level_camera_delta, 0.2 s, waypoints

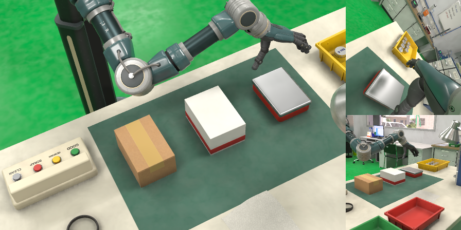R 220 1109 1061, 11 97 -23, 90 0 44, 96, tips 14 -30 113, 21 122 114, 4 122 115, -12 123 111, -29 120 90. Camera 1254, -6 78 62, 100 7 0

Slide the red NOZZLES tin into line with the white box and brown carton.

R485478530500500501499t500499499i500501499m500502498r499502498l500501499
